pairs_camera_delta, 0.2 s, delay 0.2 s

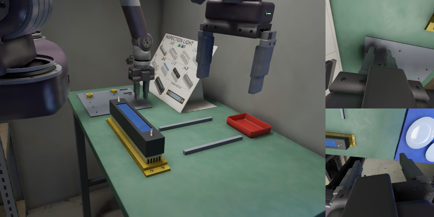R 113 -54 433, -5 92 39, 70 31 -64, 94. L -90 -51 1034, -5 92 39, -87 15 -46, 28. Base. Camera 405, 5 -92 -39

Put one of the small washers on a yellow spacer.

R: position x=+0 y=+0 z=+0 | L: position x=-4 y=+20 z=+16 | base forward=+0 left=+0 turn_left=+0.0
